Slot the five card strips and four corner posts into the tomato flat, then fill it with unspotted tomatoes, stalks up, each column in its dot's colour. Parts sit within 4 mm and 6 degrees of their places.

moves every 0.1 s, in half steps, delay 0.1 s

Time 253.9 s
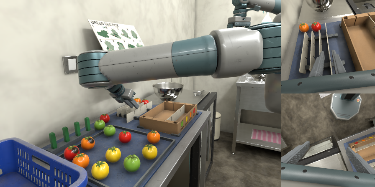C514 R636510507500600500411500455128e718463503 L487583496539570560584500446026e467513373

hold
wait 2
L504498500e501496508
L506498499e501494506
hold
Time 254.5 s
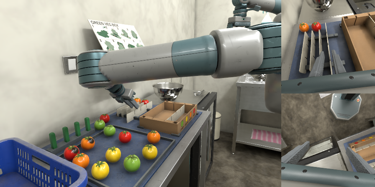C514 R636509507500600500411500455128e718463503 L487583496539570560584500446026e467512373

L504498500
hold
hold
hold
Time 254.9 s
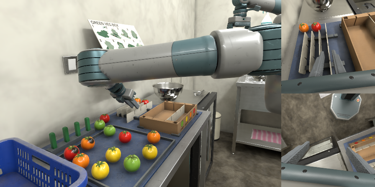C514 R636509507500600500411500455128e718463503 L487583497539570560584500446026e467512374

L503514497
L505530496
L505542496
L503538497
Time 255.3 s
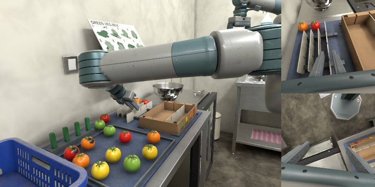C514 R636510507500600500411500455128e718463503 L488588496539570560584500446026e467514374

L501526497
L502512499
hold
hold
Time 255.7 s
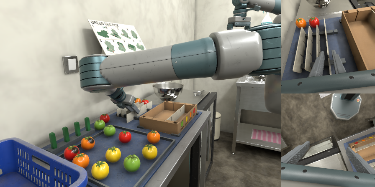C514 R636510507500600500411500455128e718463503 L488591496539570560584500446026e467516375

hold
L502498499500500500474
hold
hold
hold
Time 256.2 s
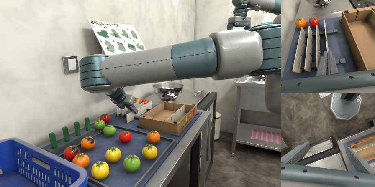C514 R636510507500600500411500455128e718463503 L488591496539570560584500446002e467516375

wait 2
L501474497
L503450497
L510426493
L522420486
